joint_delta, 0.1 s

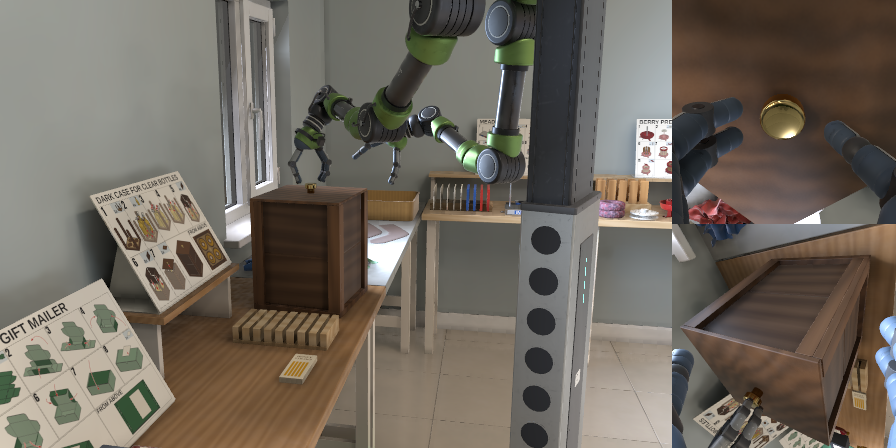R joints 29 -1 115 54 -65 146, 555 -305 1155, 43 38 -82, -86 -10 -50, 126, tips 0 -75 145, 12 74 146, -12 74 146. L joints -33 43 61 -40 -103 -98, 640 -66 1146, -1 -1 -100, 52 86 -1, 57, tips 0 37 145, 12 -37 146, -12 -37 147. Torso joints 829. Base. Camera -472 1472 1414, 54 -81 -21, -83 -55 -1

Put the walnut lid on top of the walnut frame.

Rt500500500i500500500m500500500 L500504506498492493499t500500501i500501500m500501500 B500500500
